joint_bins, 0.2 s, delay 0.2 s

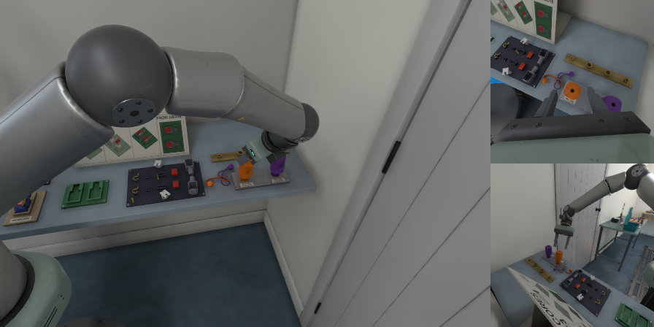R joints 77 49 29 82 18 59 -116, 453 -427 117, 45 41 -79, 74 -67 8, 57. Torso joints 353. Base. Camera -150 -444 617, 75 4 -66, 10 -99 5

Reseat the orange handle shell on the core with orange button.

125 133 126 129 129 122 126 133 128 128 128 128
